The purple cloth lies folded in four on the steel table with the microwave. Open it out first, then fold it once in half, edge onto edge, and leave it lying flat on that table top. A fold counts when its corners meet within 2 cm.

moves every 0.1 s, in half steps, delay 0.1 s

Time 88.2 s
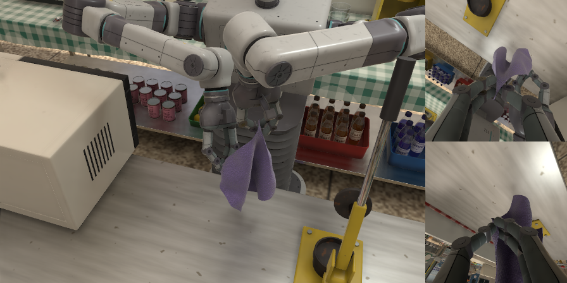C541 R508658414508586450584521551000t500493647i512504647m488505649e422595487 L529628410518596520404521484000t500507647i512493648m488494647e608580426

R492486529516486502500e490498513 L513502523505538509500
R492484529513486503500e489504511 L513502523505536509500
R494486531514484501500 L514504524505536509500
R494488531516484502500 L513506523505538509500
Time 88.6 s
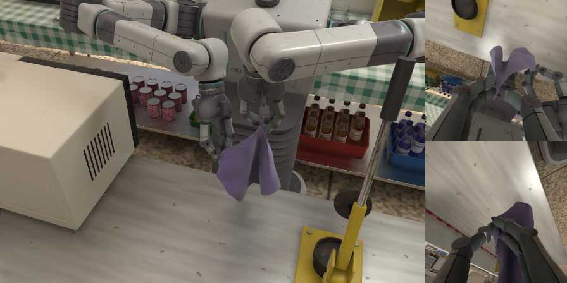C541 R506656420511591461577517562000t500493647i512504647m488505649e420595490 L532629414516597519402515511000t500507647i512493648m488494647e613581426

R493486528516486502500 L511504521505538509500
R495484529516486502500 L513506523505538509500
R495486529516484502500 L511506524505536509500
R495486529515484504500 L511506524505536509500e512510497
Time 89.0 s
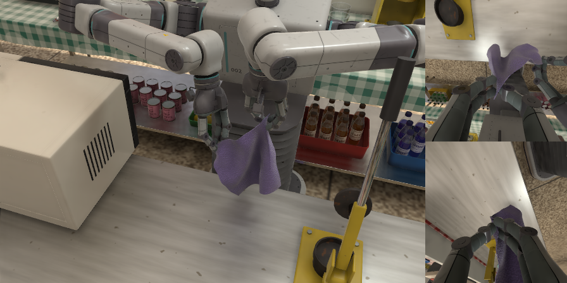C541 R505653426514595473569510571000t500493647i512503647m488505649e418596492 L534630419515597518408507538000t500507647i512493648m488494647e617584425

R495488529513486503500 L511508524505536509500
R496488530514486501500 L511510524505538509500
R496488530516484502500 L510510523505536509500
R498488529516484502500 L510510523505536509500
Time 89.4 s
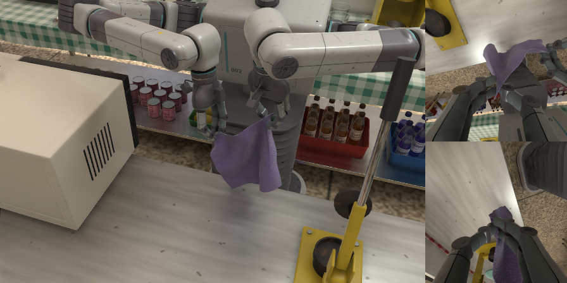C541 R504651432514598484561504579000t500493647i512503647m488505649e417597493 L536633423513597518421499561000t500507647i512493648m488494647e621586424

R498488529516486502500 L510510523505536509500
R498490529516486502500 L510510523505538509500
R498490529516484502500 L509512525505538509500e512512497
R498492529516484502500 L509512525507538511500
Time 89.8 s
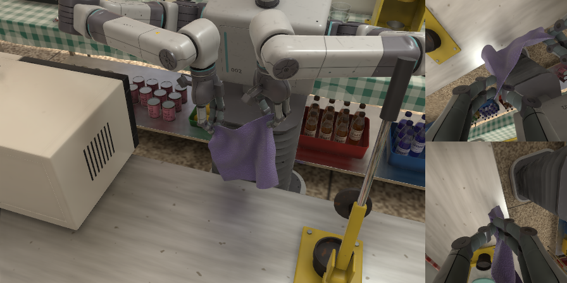C541 R503650438513599497552495585000t500493647i512503647m488505649e418597492 L538635428512598519441492580000t500507647i512493648m488494647e624590423

R498492529513486503500 L509512525505536509500
R501492528513486503500 L509512525505536509500
R499492527514484501500 L509512525505536509500
R501492528516484502500 L507514523505536509500
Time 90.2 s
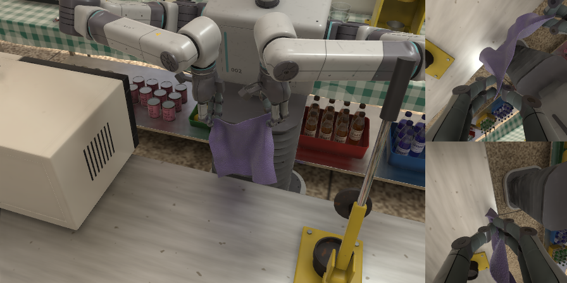C541 R503648444511599509543487590000t500493647i512503647m488505649e418598491 L539639433510598520464485592000t500507647i512493648m488494647e626593423

R499492527516486502500 L506514525505538509500
R501494528513488503500 L506514525505538509500
R501494528512488501500e502498497 L506512525505536509500e502514497
R501494531507492501500 L507514526505536509500e505516497
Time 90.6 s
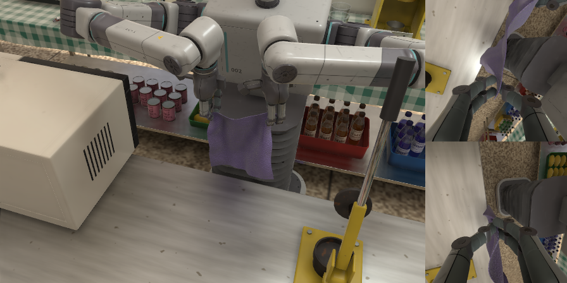C541 R502647450509598520534478592000t500493647i512502646m488505649e419598490 L540642437509597521492480598000t500507647i512493648m488494647e628597422

R499496530 L506512525505536509500e505516497
R499498530 L506514525505536509500e505516497
R499494527 L505512522505534509500e501518496
R498496522 L504510518505528507500e501516496
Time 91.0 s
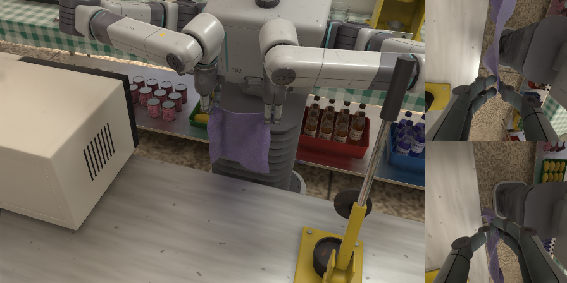C541 R502647455508597522531476592000t500493647i512502646m488505649e418598491 L541645442508597522519477595000t500507646i512493648m488494647e630600421

R500496516 L503506512503520505500e498514496
L501500508500510503500
hold
hold
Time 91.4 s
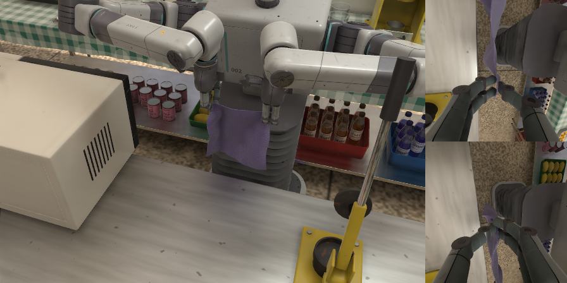C541 R502647458508597522532476592000t500493647i512502646m488505649e417598493 L542647444508597523531476592000t500507646i512492648m488494647e630602421

hold
hold
hold
hold
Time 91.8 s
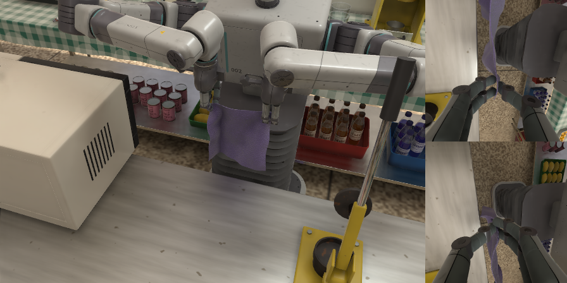C541 R502647458508597522532476592000t500493647i512502646m488505649e417598493 L542647444508597523531476592000t500507646i512492648m488494647e630602421

L500496503
hold
hold
L500498503
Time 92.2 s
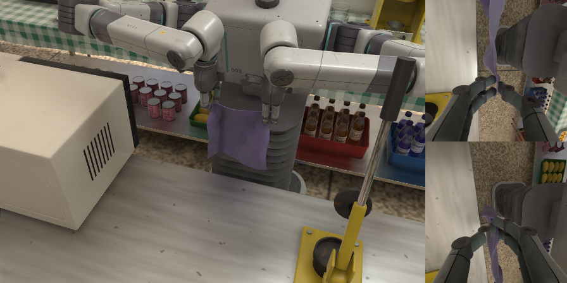C541 R502647458508597522532476592000t500493647i512502646m488505649e417598493 L542647444508597523531476592000t500507646i512492648m488494647e630602421

hold
hold
hold
hold
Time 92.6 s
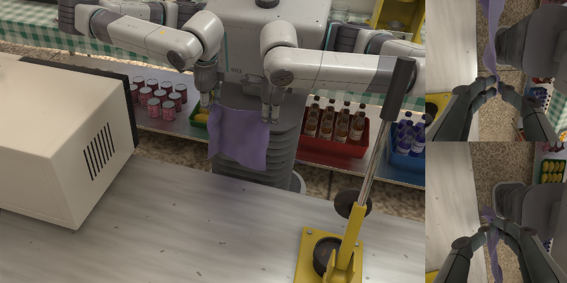C541 R502647458508597522532476592000t500493647i512502646m488505649e417598493 L542647444508597523531476592000t500507646i512492648m488494647e630602421

hold
hold
hold
hold
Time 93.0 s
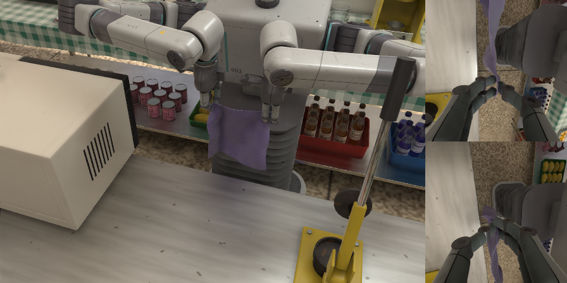C541 R502647458508597522532476592000t500493647i512502646m488505649e417598493 L542647444508597523531476592000t500507646i512492648m488494647e630602421

hold
hold
hold
hold
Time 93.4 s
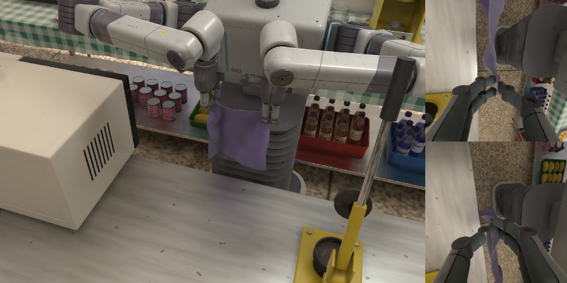C541 R502647458508597522532476592000t500493647i512502646m488505649e417598493 L542647444508597523531476592000t500507646i512492648m488494647e630602421

hold
hold
R500498503 L500498503
R500500503 L500500503
Re503490502 Le500492503
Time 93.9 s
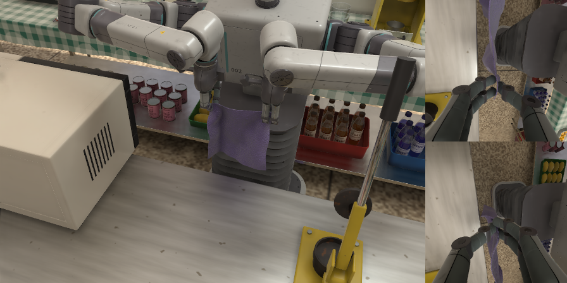C541 R502647458508597522532476592000t500493647i512502646m488505649e417598493 L542647444508597523531476592000t500507646i512492648m488494647e630602421

Re505480504 Le501482508
Re507474508 Le503474512
Re507474508 L502500504e501474511
Re508472506 Le501472511
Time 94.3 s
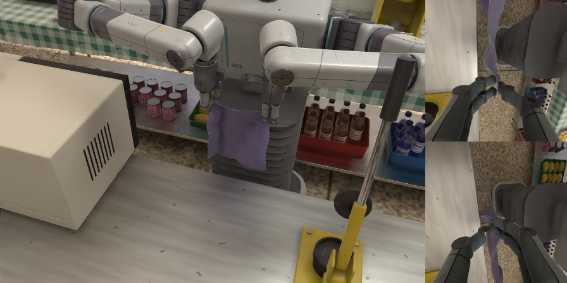C541 R502647458508597522532476592000t500493647i512502646m488505649e418594494 L542646444508597523531476592000t500507646i512492648m488494647e630599422

Re506476505 Le500474510
Re508474506 Le500474510
R500498500e506476505 L502498501e500476510
Re506480505 Le499480507
